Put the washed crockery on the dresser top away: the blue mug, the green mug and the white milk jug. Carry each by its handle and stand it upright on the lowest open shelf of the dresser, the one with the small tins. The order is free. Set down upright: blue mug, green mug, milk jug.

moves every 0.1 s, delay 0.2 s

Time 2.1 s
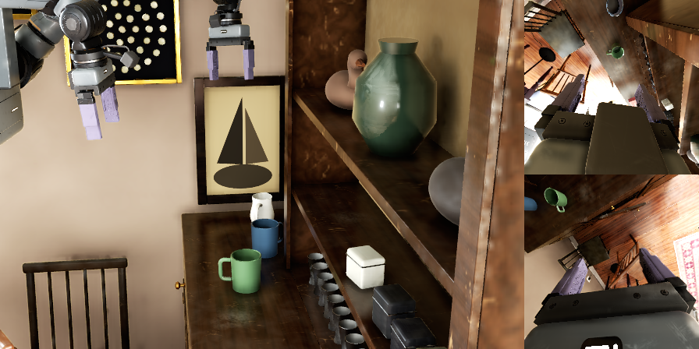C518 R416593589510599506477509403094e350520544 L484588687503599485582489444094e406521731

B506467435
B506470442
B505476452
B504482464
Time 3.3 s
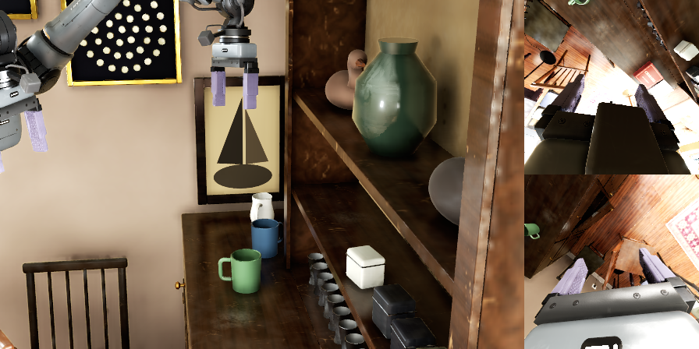C518 R395593551511599504454509412094e316520521 L485588629499599485566489425094e421521686

L490509509501491501460
L486514514501487501460
L483516517502485501473
L481517518502484501500
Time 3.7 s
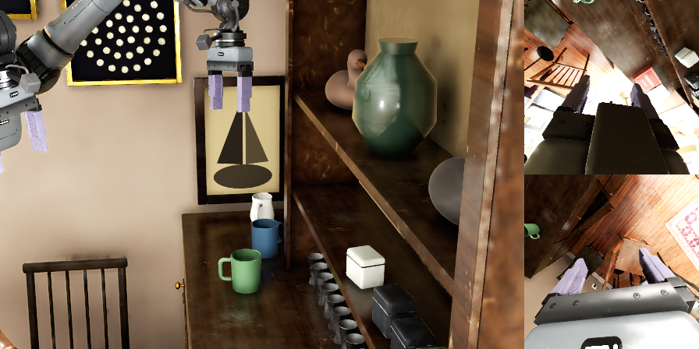C518 R395593551511599504454509412094e316520521 L480592634500599486576491436054e422522694

L482518519502483501500
L482519520502482501500
L483519520501482501500
L484519520501482501500
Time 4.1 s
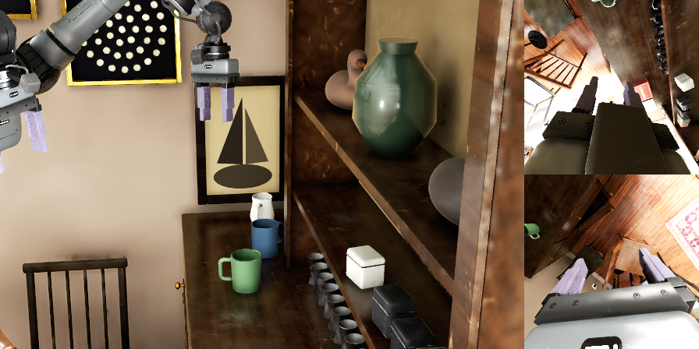C518 R395593551512599504454509412094e316520521 L473600641502599489589493455048e423524708

L485519520502482501500
L486519520502482501500
L487519520501483500500
L488519520501483500500
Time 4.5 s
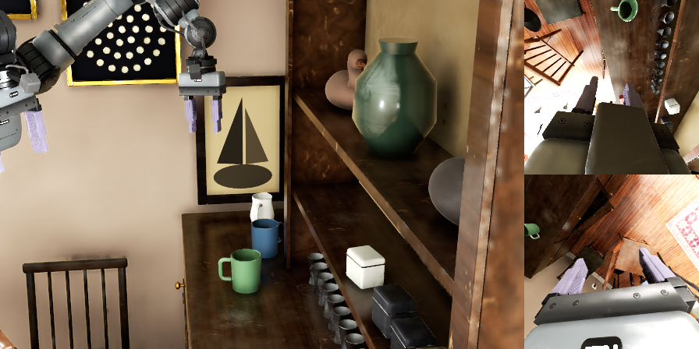C518 R395593551512599504454509412094e316520521 L465609651504600492599495485048e424528719

L489519521501482500500
L490519521501482500500
L491519521501482500500
L493519521501482500500e498508515
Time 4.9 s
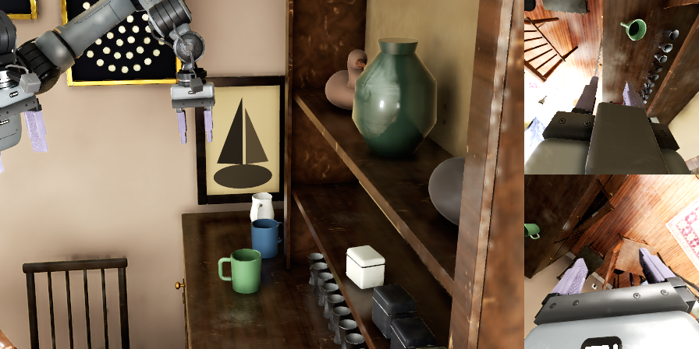C518 R395593551511599504454509412094e316520521 L461617659506600494599494509048e424534728

L494519521501482500500
L496518521501482499500
L498519522501483499500
L500519522500483499500
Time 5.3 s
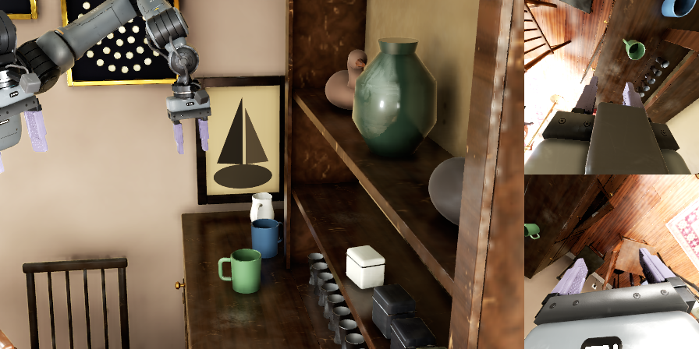C518 R395593551511599504454509412094e316520521 L458626670508600498592493540048e423538735

L501519522500482499500
L502518522501482499500
L505518522500482498500
L507519523500482498500
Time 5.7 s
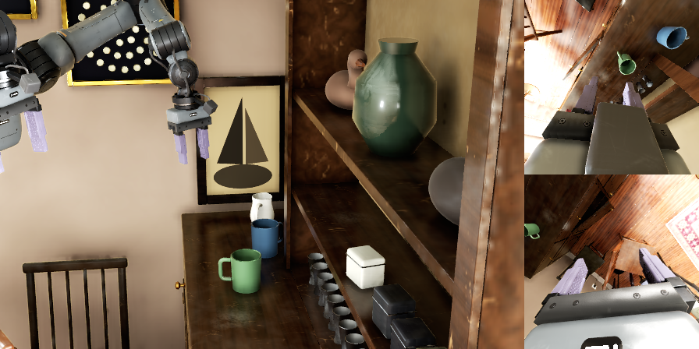C518 R395593551511599504454509412094e316520521 L459634678510600501579492560048e422545742

L508519523500483498500e497510509
L510518523500483498500
L511518523500482498500
L512519523500482498500e499520511
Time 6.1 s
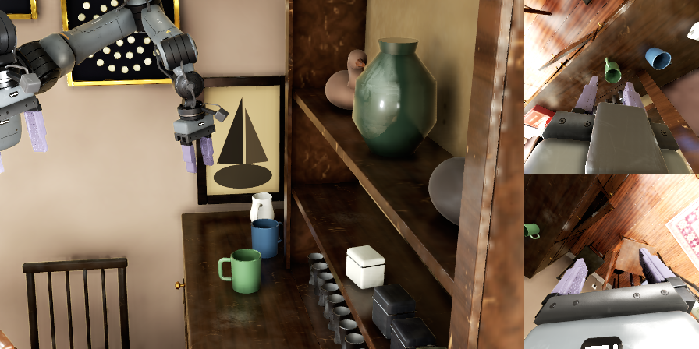C518 R395593551511599504454509412094e316520521 L463643690512599504557490582048e421550748

L514519524500483498500e499522511
L515518524500483498500e498519511
L516518523500482497500e498519510
L517519523499482497500
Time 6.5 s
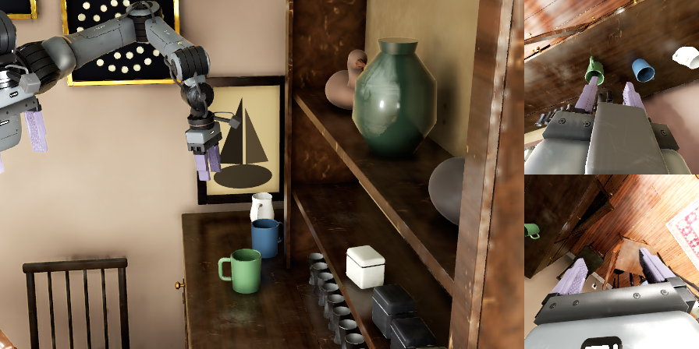C518 R395593551512599504454508412094e316520521 L468650699513599506536489593048e420559752

L518519524499483497500
L520518524500483497500e500515504
L520519523500483497500
L521520523499483496500e501515502
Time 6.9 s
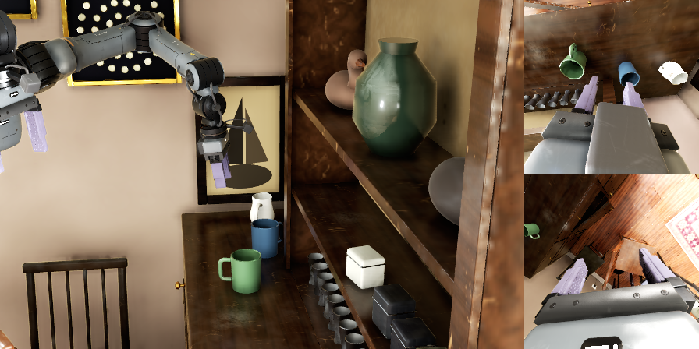C518 R395593551511599504454508412094e316520521 L478660711515598510505489599048e420566754

L523519523499483496500e502513500
L522519524499483497500e503515499
L524519522499483496500
L525521522499483496500
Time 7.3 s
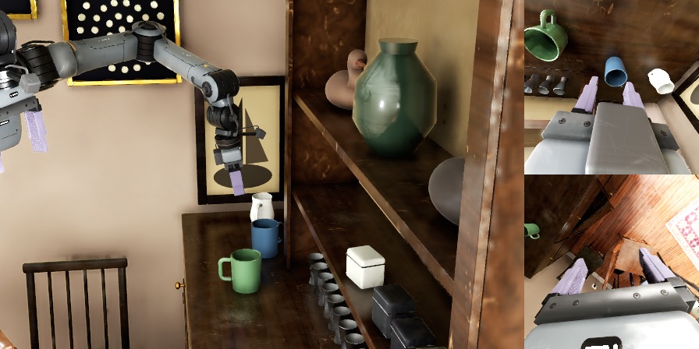C518 R395593551511599504454508412094e316520521 L486668720517598512482491598048e421572754

L527521521499484496500
L528521521498484495500
L529522520498484495500
L528522517499485496500
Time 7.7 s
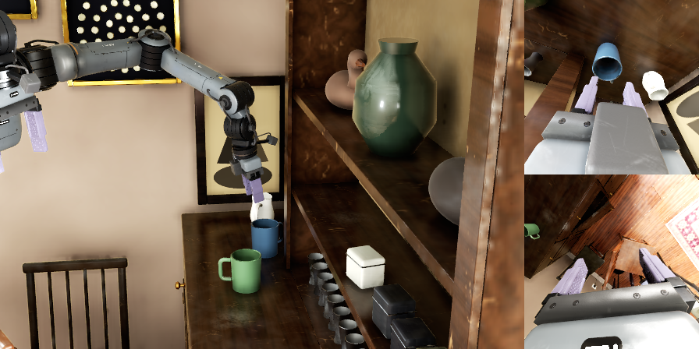C518 R395593551511599504454508412094e316520521 L498677730520597515456495590048e426577750

L527520513499487497500
L522516509499490497500
L516512506499493498500
L508506503500497499500
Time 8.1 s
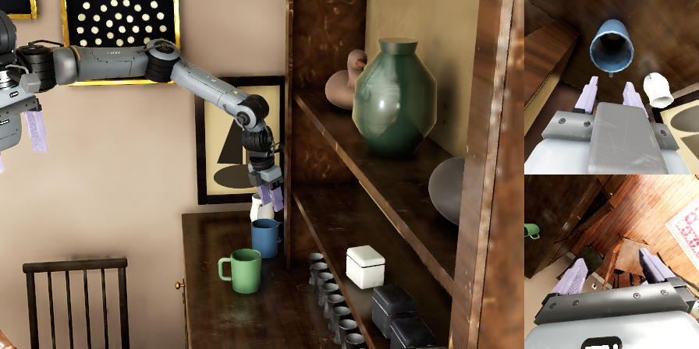C518 R395593551511599503454508412094e316520521 L510686737521596517439499579048e432583740

L502501500
L500500500
hold
hold
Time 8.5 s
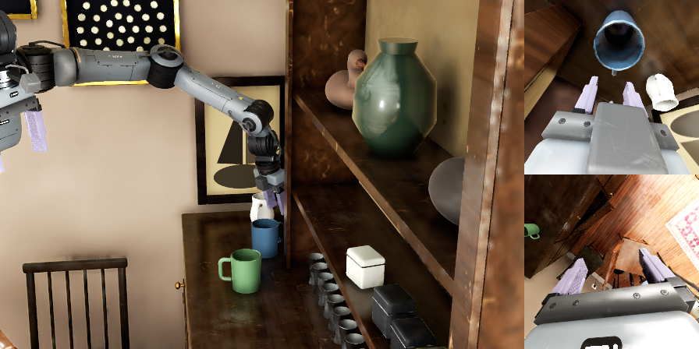C518 R395593551511599504454508412094e316520521 L512688737521596518437500578048e433585738

L500502501500499500500
L501506502500497500500
L501510503500496500500
L502514505500496500500
L503518506500496500500
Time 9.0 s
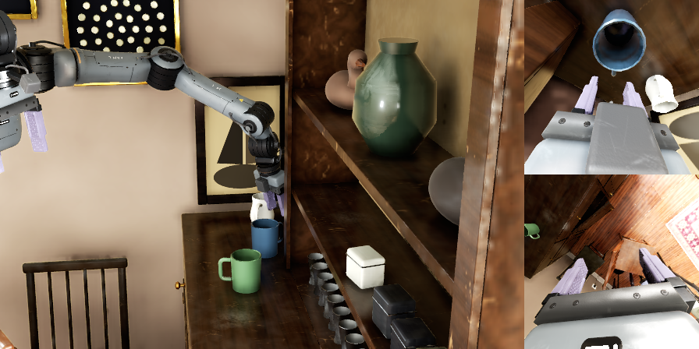C518 R395593551511599504454508412094e316520521 L512690738520596518434500575048e434587736

L504521505500497499500
L504520504
L503516504500499500500
L502511502
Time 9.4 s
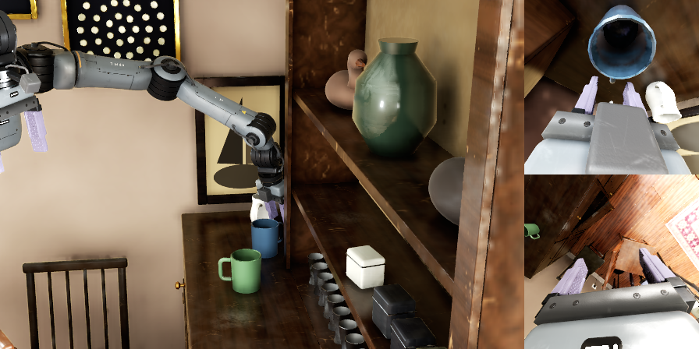C518 R395593551511599504454508412094e316520521 L514700741520596519431500572048e436594731

L502507501
L501504501
L500501501
hold
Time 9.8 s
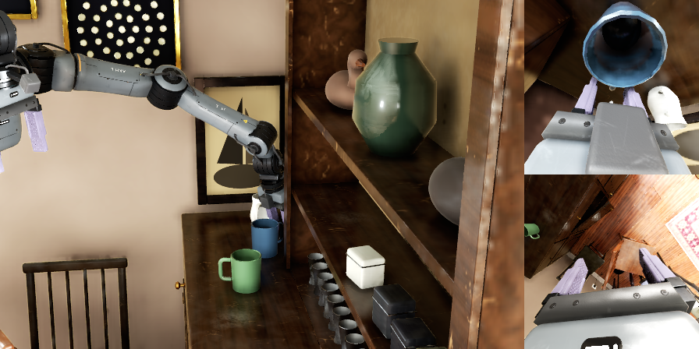C518 R395593551511599504454508412094e316520521 L514703741520596519430500572048e436597728

hold
L500500499500500500460
L500500500500500500460
L500500500500500500460
hold
L500500500500500500460
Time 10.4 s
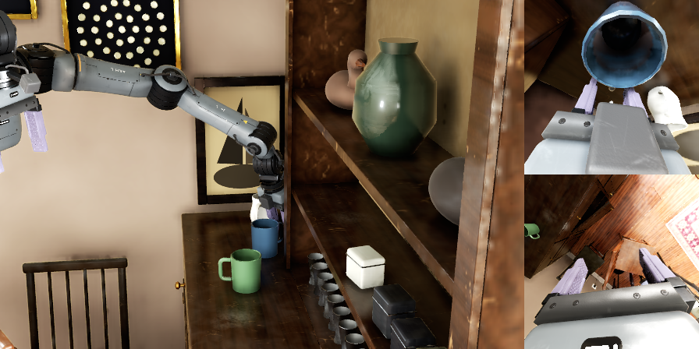C518 R395593551511599504454508412094e316520521 L514703742520596519430500572040e436597728

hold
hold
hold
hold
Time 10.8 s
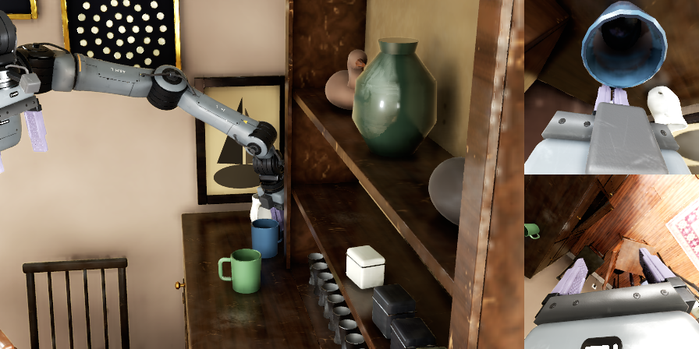C518 R395593551511599504454508412094e316520521 L514703741520596519430500572010e436597728

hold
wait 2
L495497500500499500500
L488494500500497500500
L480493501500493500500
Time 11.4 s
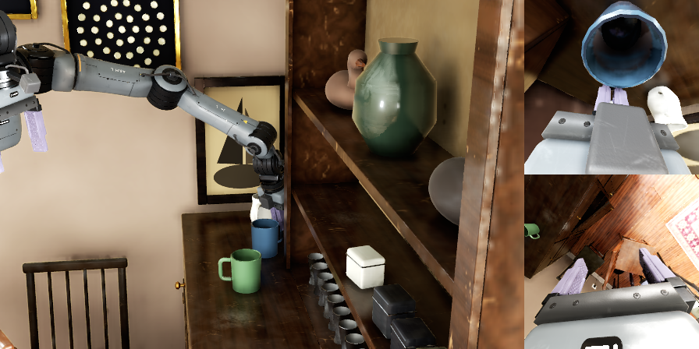C518 R395593551511599504454508412094e316520521 L513702741520596520429500571009e436596729

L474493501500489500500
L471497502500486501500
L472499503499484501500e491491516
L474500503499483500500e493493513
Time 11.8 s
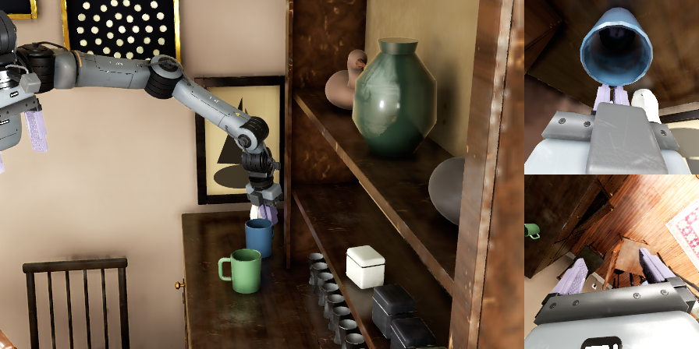C518 R395593551512599504454509412094e316520521 L503700742517596523420500559012e431591740

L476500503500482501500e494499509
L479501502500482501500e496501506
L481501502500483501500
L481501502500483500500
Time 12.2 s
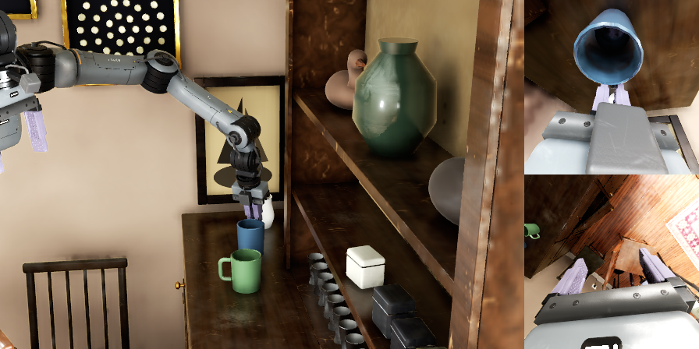C518 R395593551511599504454509412094e316520521 L493699743510596526406500535014e429590745

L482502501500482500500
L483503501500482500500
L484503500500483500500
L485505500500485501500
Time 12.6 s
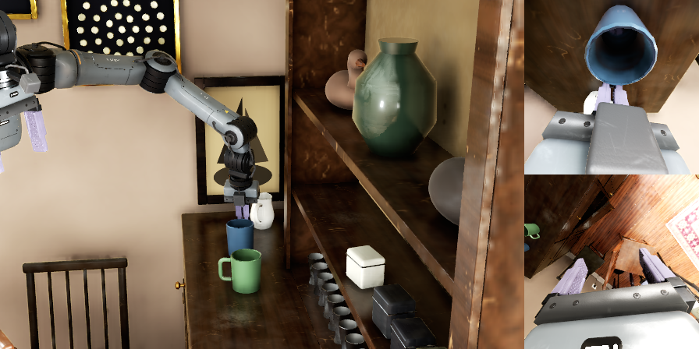C518 R395593551512599504454509412094e316520521 L484699744502596527400501506009e427590747

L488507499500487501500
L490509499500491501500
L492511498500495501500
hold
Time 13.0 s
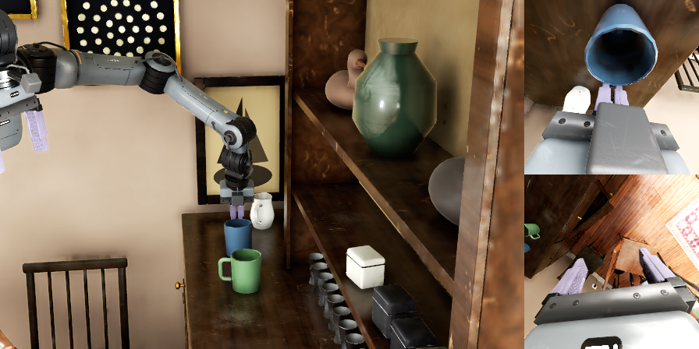C518 R395593551512599504454509412094e316520521 L481700744498596527401501489009e426591747

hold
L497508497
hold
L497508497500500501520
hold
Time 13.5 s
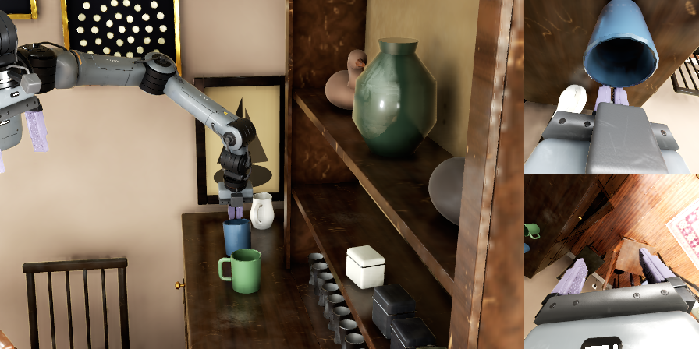C518 R395593551512599504454509412094e316520521 L480701744497596528401501487009e426592747

hold
hold
hold
hold
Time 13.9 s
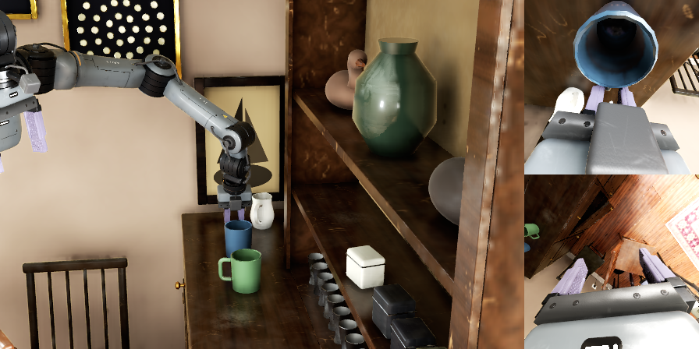C518 R395593551511599504454508412094e316520521 L479703743496596528401500487029e427593746

L500500500499501500500
L501501500496500499500
L501501499493500499500
L500502499489500499500
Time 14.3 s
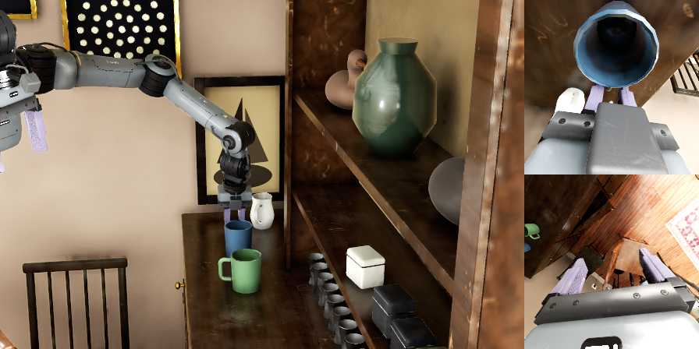C518 R395593551512599504454508412094e316520521 L479703744497597525401500487029e426592747

L500502498485500498500
L500501499483500497500
L500501498482500497500
L501502497481500497500
